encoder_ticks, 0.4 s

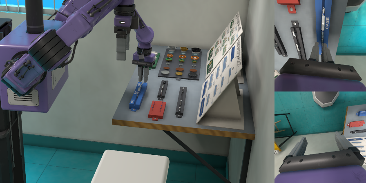R joints 138 46 83 103 76 140 -172, 386 -173 392, 0 0 -100, 0 100 0, 94. L joints 152 18 -18 115 -2 -39 71, 423 400 66, 0 0 -100, -97 25 0, 14. Torso joints 714. Base. Camera 530 -1562 868, -6 91 -40, 100 8 3
3619,2574,2996,3220,2908,3646,85,94,3779,2252,1845,3357,2027,1607,2854,14,714,0,0,2048

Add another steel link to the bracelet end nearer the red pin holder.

3619,2575,2997,3222,2908,3645,87,94,3721,2335,2019,3257,1852,1498,2540,14,715,0,0,2048
